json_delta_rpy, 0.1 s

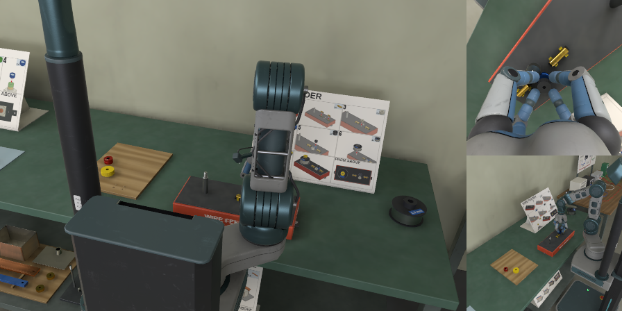R 415 -85 87, 0 0 -100, 100 -1 0, 33, tips 0 -26 157, 26 0 157, 0 26 157, -26 0 157. Base. Camera -602 -228 816, 83 19 -52, 25 -97 5

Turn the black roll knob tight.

{"arm": {"rotation": {"roll": 0.0, "pitch": 0.0, "yaw": 11.4}}}
